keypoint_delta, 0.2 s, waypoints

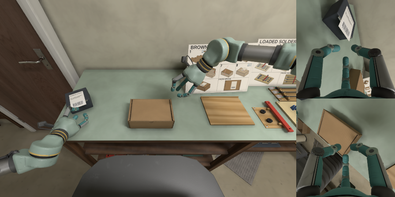R 139 428 425, -50 86 0, 86 50 0, 28, tips 0 -22 146, 19 11 146, -19 11 146. L -338 513 346, -5 42 91, -21 -89 40, 34, tips 0 25 147, 21 -13 146, -22 -12 147. Base. Head 0 49. Camera 1460, 0 75 66, 100 0 0

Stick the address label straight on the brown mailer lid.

R501501501495497500503501499t500500500i500500500m500500500 L478522541503503498501496502t500499500i500500500m500500500 B500500500
